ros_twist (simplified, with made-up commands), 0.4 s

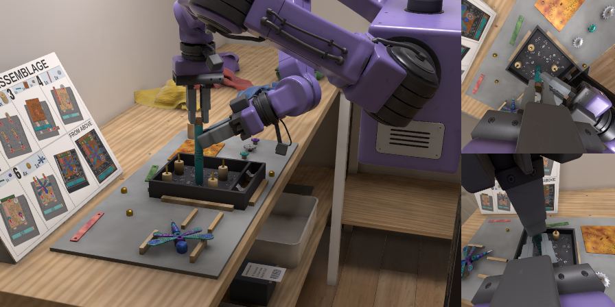R 451 40 120, 85 24 -47, 27 -96 0, 16. L 466 44 167, 0 0 -100, -86 -51 0, 16. Base. Camera 11 1278 597, 28 -89 -36, -95 -30 1

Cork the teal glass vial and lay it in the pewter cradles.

right_twist: {linear: {x: 0.000, y: 0.000, z: 0.000}, angular: {x: 0.00, y: 0.00, z: 0.00}}
right_gripper: {position: 0.012}
left_twist: {linear: {x: 0.000, y: 0.001, z: 0.001}, angular: {x: 0.00, y: 0.00, z: 0.00}}
left_gripper: {position: 0.031}
cmd_vel: {linear: {x: 0.000, y: 0.000}, angular: {z: 0.000}}
